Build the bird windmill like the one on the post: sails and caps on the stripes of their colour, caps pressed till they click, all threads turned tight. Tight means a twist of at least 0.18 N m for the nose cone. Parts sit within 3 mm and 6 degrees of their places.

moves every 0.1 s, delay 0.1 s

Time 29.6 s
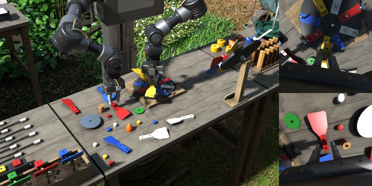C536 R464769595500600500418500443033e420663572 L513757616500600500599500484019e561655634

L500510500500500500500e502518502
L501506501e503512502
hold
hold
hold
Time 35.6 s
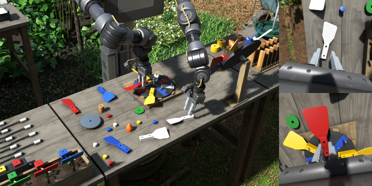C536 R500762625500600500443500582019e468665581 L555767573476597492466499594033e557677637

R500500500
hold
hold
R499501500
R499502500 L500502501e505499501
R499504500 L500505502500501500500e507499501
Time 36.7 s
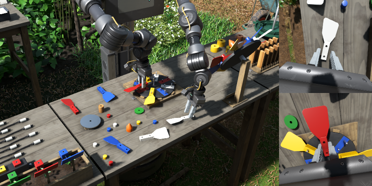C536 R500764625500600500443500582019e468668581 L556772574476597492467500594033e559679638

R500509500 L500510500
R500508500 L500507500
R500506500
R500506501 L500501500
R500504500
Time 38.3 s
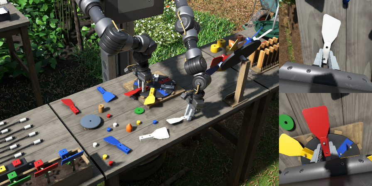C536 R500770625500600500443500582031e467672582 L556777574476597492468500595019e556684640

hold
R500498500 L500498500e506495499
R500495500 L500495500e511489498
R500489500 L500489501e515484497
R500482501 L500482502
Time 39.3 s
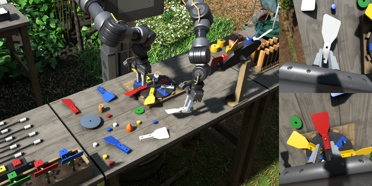C536 R498757623500600500440500580033e466661579 L553764579475597494480501598019e574667639

R472495468500480500500 L477476549501534500500
R465503462500477500500 L475480553501538500500
R463508459500475500500 L474485556501539500500
R462511457500473500500e443497491 L474490557501540500500e502477499
R462512457500472500500 L475494558501541500500e493479497
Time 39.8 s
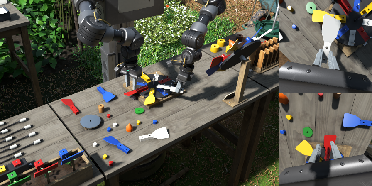C536 R484755607500600500416500554033e443657572 L542752603477597509538501592019e586652643

R462512457500473500500 L475497559502541500500e487484494
R462513458499473500500 L475499559502541500500e483488492
R466514462499476500500 L475501558501541500500e478490490
R471515467499479500500 L476501557501542500500e471492488
R478515476500484500500e475512505 L478503553501539500500e467498488
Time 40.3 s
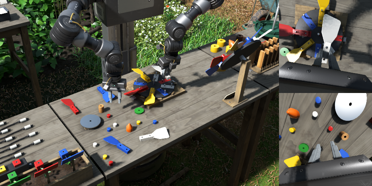C536 R464762585500600500401500510033e417656571 L529750633489597522591500542019e580644640

R486514483500489500500e481516505 L480506547501534500500
R492511490500493500500 L485510538501527500500e475517492
R497508496 L489514527501519500500e485527495
R500506500 L494517517500512500500e495532499
R502502500 L498517508500506500500e500530501
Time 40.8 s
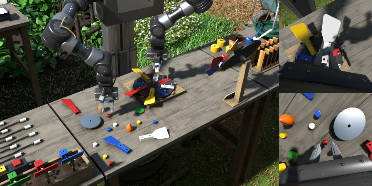C536 R457769577500600501400500492033e409661573 L520754655503597526599500488019e566649635

L499515503e505526503
L499510500e503515502
L499505500
L500503501
hold
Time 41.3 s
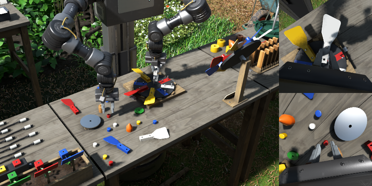C536 R457769577500600500400500492033e409662573 L519761657505597525598500483019e567659636

hold
hold
hold
R500501501 L500501500
R500502502 L501502500
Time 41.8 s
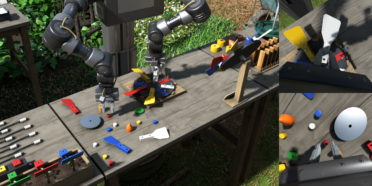C536 R457769577500600500400500492033e409661573 L519761657505597525598500483019e567660636

R500504503 L501504500
R500505504 L501505500
R500509503 L500505500
R500512503 L500506500e502510502
R500513501 L500508501500501500500e505516504
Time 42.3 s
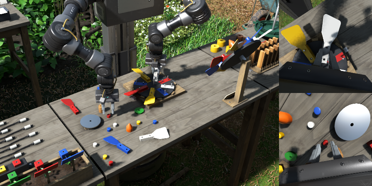C536 R457772578500600500400500492033e410663573 L520763657505597525598500483019e567661636

R500513500 L500509501e504516504
R500511500 L500509500
R500507500499500500500 L501508500
R500503501 L500507501
L500506500
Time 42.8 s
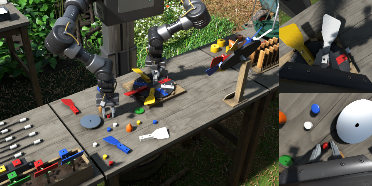C536 R457778578500600500400500492033e411667574 L520768657505597525598500482019e568668637

L500504500
L500502500
L500501500
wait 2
R500500500500500500467 L500501500500500500514
hold
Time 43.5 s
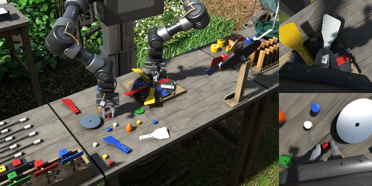C536 R457778579500600500400500492033e411668574 L520769657505597525598500482019e567669638

hold
hold
hold
hold
R500498500 L500498501
R500495500 L500495501
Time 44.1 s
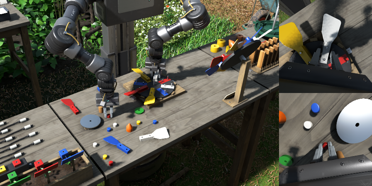C536 R457778579500600500400500492017e411668574 L520769657505597525598500482033e567669638

R500489500 L500489500
R501483501 L500482500
R503477504500498500500 L502476500
R507473509500494500500 L505471502
R514472516500489501500 L512471504499500500500
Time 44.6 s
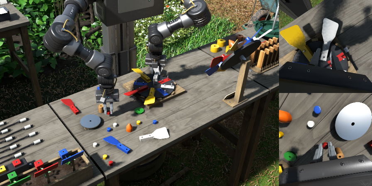C536 R458771579500600499400500491017e410663573 L520762657505597525598500482033e569664637

R521473523501485501500e522482494 L522473506498500501500
R528477530501480500500e534485495 L533479507497500501500
R533479536500476500500 L544485507497500501500
R536481540500473500500 L552490507496500501500
R537483542500472500500 L557491507496500501500
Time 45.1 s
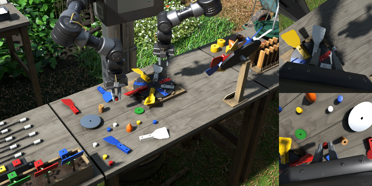C536 R469758592500600500408500461017e422655571 L533750659504598521598500482033e583653641

R538487543500471500500 L558492507496500500500e555485538
R537490542500472501500 L557493508496500500500e553484543
R534495540500474500500 L556493512495500501500e551487551
R530501535501476500500 L556492516495500501500e552488560
R524509529501481500500 L555492521495500500500e547490565
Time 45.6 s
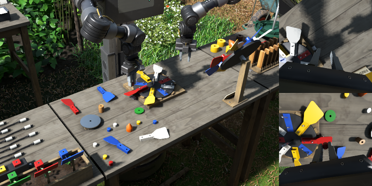C536 R488752613500600499438500422017e453653574 L563746663502599513598500482033e612645663

R518514520500487500500 L554492523495500500500e541492571
R510517513500492500500 L553493524495500500500e535493576
R504516505500496499500 L551494524496500501500e529501582
R501514501 L546496522496500501500e520509578
R499510499 L540500519497500500500
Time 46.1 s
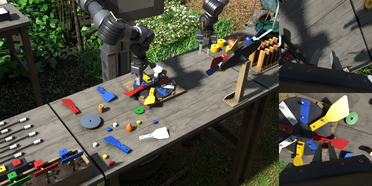C536 R496759623500600500457500410017e466660579 L591742675501600504598500482033e634642702

R499505500 L531504514498500500500
R500502500 L521506509498500500500
L512507505
L505507502
L501505500
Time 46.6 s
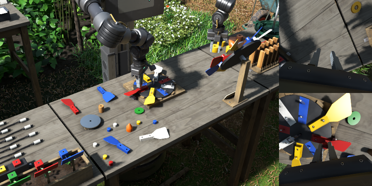C536 R497762623500600500457500410017e466663579 L606744682500600500598500482033e637646725

hold
hold
hold
R499502500
R498503499
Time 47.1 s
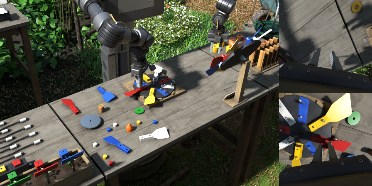C536 R497762623500600500457500410017e466663579 L606745682500600500598500482033e637647725

R498504499
R499504500
R500505500
R500505500
R500504500
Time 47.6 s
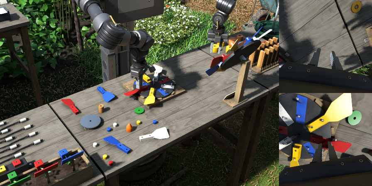C536 R496764623500600500457500410017e465665579 L606745682500600500598500482033e637646725

R499504500
R499504500
R500504500
hold
hold
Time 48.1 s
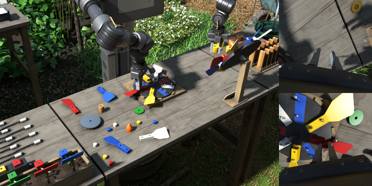C536 R496766623500600500457500410017e465666580 L606745682500600500598500482033e637646725

hold
R500502500500500500515
hold
hold
hold
R499499500
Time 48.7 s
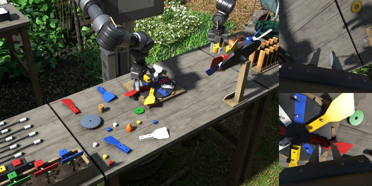C536 R496766623500600500457500410032e465667580 L606745682500600500598500482033e637647725

R499497500
R500493500
R500486500
R500480498
R500478492500499500500
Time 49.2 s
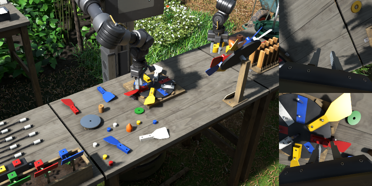C536 R496762623500600500457500410032e465664579 L606745682500600500598500482033e637646725

R500478484500498500500e492474494
R499485474500496501500e485479492
R499492464500495501500e477485490
R499501454500494500500
R499507445500493500500
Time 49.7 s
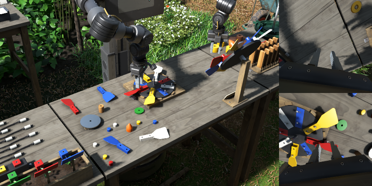C536 R496754610500600500463500407032e459654576 L606745682500600500598500482033e637646725

R498512442500493500500 L499500500
R499513442500493500500
R499513444500493499500
R499513446500493499500
R499514452499494500500
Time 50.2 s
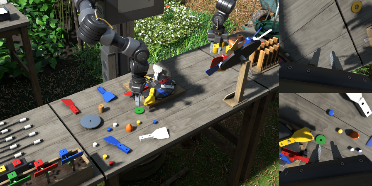C536 R495760580500600501474501403032e447655572 L606745682500600500598500482033e637646725

R500515462499495500500
R500515473499496500500
R500514482500497500500
R500510491
R500507498
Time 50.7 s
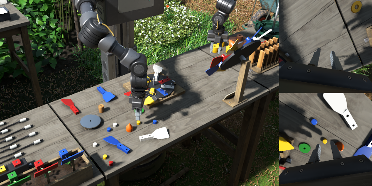C536 R495768564500600501482501402032e448659573 L606745682500600500598500482033e637646725

R500503500
hold
hold
R500501501
R500502501
R500504502e502499501
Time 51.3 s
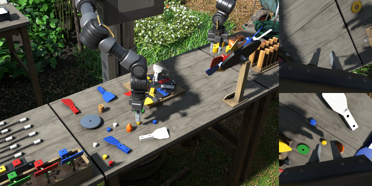C536 R495769564500600500482500402032e448661573 L606745682500600500598500482033e637646725

R500506502
R500509502
R500512502
R500514501
R500514501
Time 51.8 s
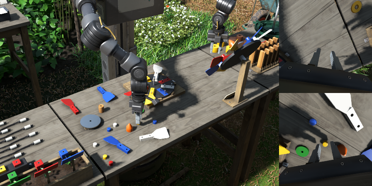C536 R495774565500600500482500402032e450663574 L606745682500600500598500482033e637646725

R500511500
R500506500
R500502500
hold
R500500500
hold
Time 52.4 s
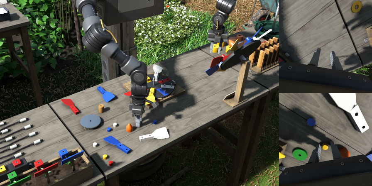C536 R495778565500600500482500402032e451666575 L606745682500600500598500482033e637646725

hold
R500500500500500500467
hold
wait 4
R500498500
R500495500
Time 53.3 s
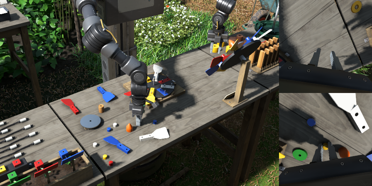C536 R495778565500600500482500402018e451667575 L606745682500600500598500482033e637646725

R500489500
R500482501
R501476506500498500500
R504471512500496500500
R507469521500494500500
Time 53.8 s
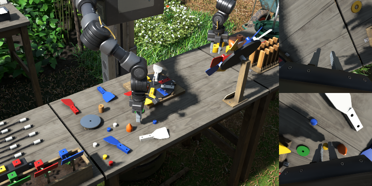C536 R495771566500600500483500401018e449661574 L606745682500600500598500482033e637646725

R511469530500491500500
R514472540500487500500
R517476547500485500500
R518481552501484501500
R519486553501483501500e532488510
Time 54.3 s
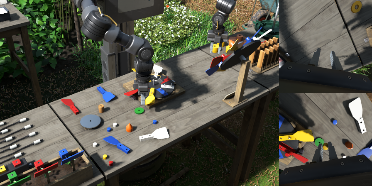C536 R502756583501600499502499400018e453651574 L606745682500600500598500482033e637646725

R518492552500484500500
R516500547500486500500
R513507538501488500500
R509514528501491500500
R506516517500494500500
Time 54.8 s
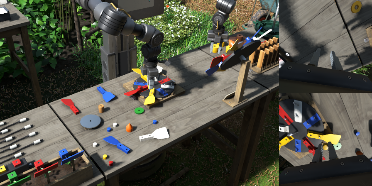C536 R510753608500600500528500404018e469649580 L606745682500600500598500482033e637646725

R503517508
R501514502
R500511501
R500506500
hold
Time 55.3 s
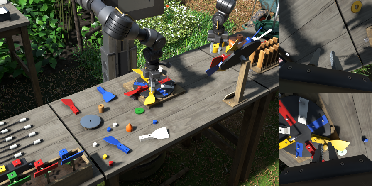C536 R512761613500600500533500406018e473656582 L606745682500600500598500482033e637647725

hold
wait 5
R500502501
R500503501
R500504501
R500504500
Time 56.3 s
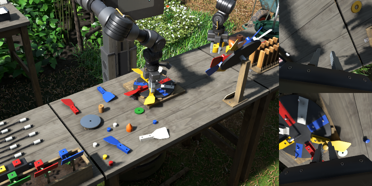C536 R512762613500600500533500406018e473657582 L606745682500600500598500482033e637647725

R500505499
R500505499
R500504500
R500504500
R500504500
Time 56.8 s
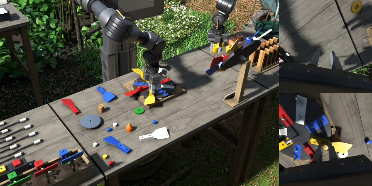C536 R512764613500600500533500406018e473659583 L606745682500600500598500482033e637647725

R500503501
R500502501
hold
hold
R500502500500500500514
hold
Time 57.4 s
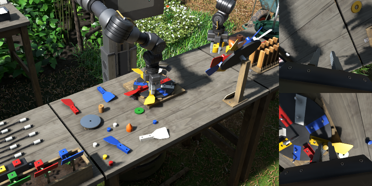C536 R512765613500600500533500406018e474660583 L606745682500600500598500482033e637647725

hold
hold
R499498500
R499494500
R500489499
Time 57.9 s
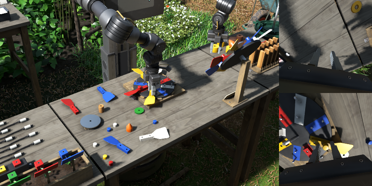C536 R512766613500600499533500406032e474660583 L606745682500600500598500482033e637647725

R500483499
R499479494
R499477487
R497481477
R496488465e483484491
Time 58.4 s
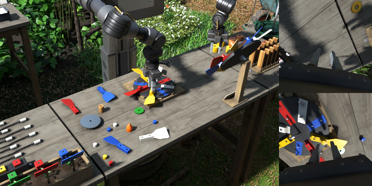C536 R512757610500600499533499406032e472653581 L606745682500600500598500482033e637647725

R495497454e481490491
R494504446
R493508441
R493509441500501500500
R493510440
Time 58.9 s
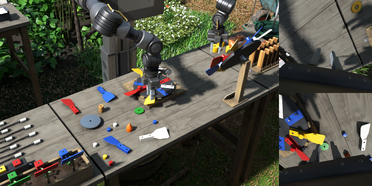C536 R510756586500600500533500406032e462649577 L606745682500600500598500482033e637646725

R494510440
R494510440e498515501
R495509441e502522503
R494511446500501499500e507526505
R495514454e516528509
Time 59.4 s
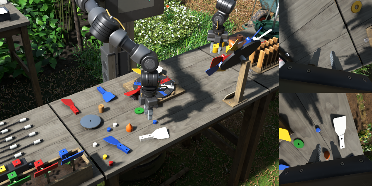C536 R506761555500600500532500405032e460656576 L606745682500600500598500482033e637647725

R496515465499501500500e520528513
R498514476e522527514
R500511487
R500509495
R500505498
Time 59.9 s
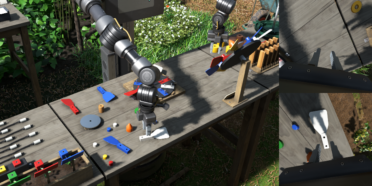C536 R504768538500600500531500405032e469669582 L606745682500600500598500482033e637647725

R500502499
hold
hold
hold
R500501501
